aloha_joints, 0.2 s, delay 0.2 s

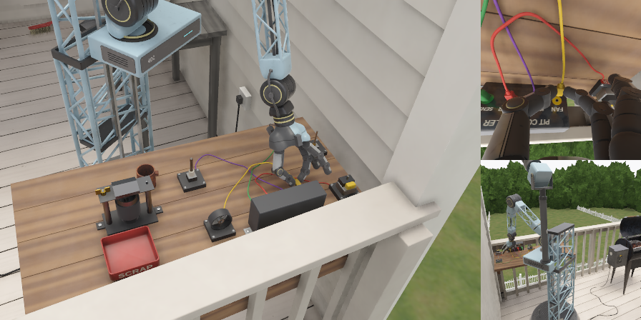R joints -6 43 -14 118 -8 -6 -53, 742 -103 925, 43 -17 -89, 49 87 8, 9, tips 0 -18 175, 30 95 176, 0 14 176, -30 94 177. Torso joints 604. Camera 1028 -1056 1937, -32 64 -70, 86 51 7
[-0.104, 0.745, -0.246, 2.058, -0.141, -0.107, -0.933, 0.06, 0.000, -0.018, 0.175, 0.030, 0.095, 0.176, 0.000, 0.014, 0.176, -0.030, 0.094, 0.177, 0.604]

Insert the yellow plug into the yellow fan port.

[-0.045, 0.759, -0.207, 2.004, -0.167, -0.072, -0.939, 0.00, 0.000, -0.005, 0.170, 0.030, 0.095, 0.176, 0.000, -0.006, 0.167, -0.030, 0.094, 0.177, 0.604]
